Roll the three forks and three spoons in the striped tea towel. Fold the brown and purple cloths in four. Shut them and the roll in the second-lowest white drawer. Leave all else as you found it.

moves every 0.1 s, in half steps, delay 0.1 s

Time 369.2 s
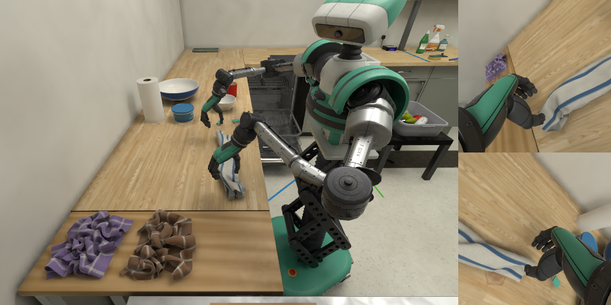C535 R478639510523597501403523496045t515517624i521577625m504577625r488577621l472579609e550595571 L494641420511599500599489499050t515486624i521421625m504420625r488421622l472418609e561600349

R494460489499500518500 L479464464500500508500
R494466489499500516500 L480472465
R494476492499500513500 L485480472499500504500
R496486496499500507500 L489488482500500503500
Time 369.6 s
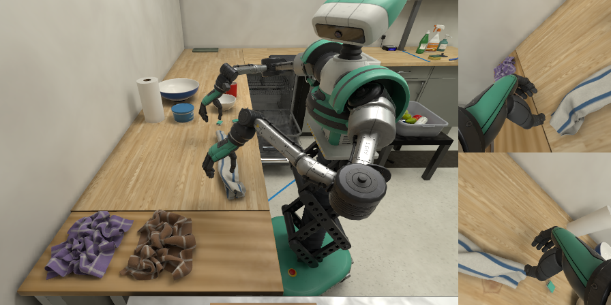C535 R477631508511599501401511496045t515517624i521577625m504577625r488577621l472579609e551593573 L490635413506600500600494499050t515486624i521421625m504420625r488421622l472418609e564595346

R499494499
hold
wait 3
R500502500
hold
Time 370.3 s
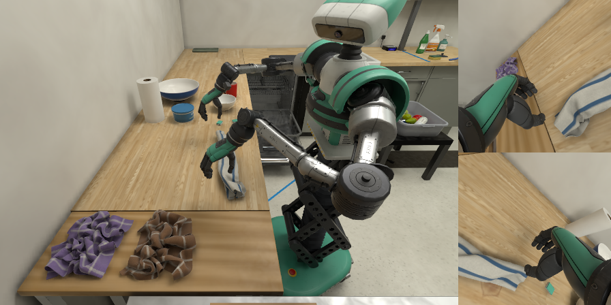C535 R476630507509600500400509496045t515517624i521577625m504577625r488577621l472579609e551593573 L489634412505600500600495499050t515486624i521421625m504420625r488421622l472418609e565594345

hold
hold
L495500482500502500500t500495500i500503500m500504500r500504500l500505500
L489500462500504500500t500490500i500509500m500509500r500509500l500510500
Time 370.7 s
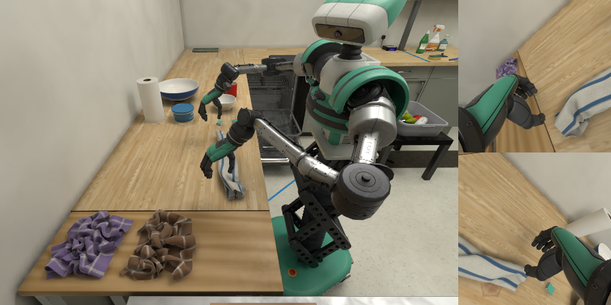C535 R476630507509600500400509496045t515517624i521577625m504577625r488577621l472579609e551593573 L489634412505600500600495499050t515486624i521421625m504420625r488421622l472418609e565594345

L480500439500506503500t500488500i500512500m500512500r500512500l500512500
L477500425500508503500t500493500i500508500m500507500r500505500l501504500
L474500416500508503500t500495499i500502500m500501500r500504500l501503500
L474502416501510501500t500501500i500501500m500502500l500502500
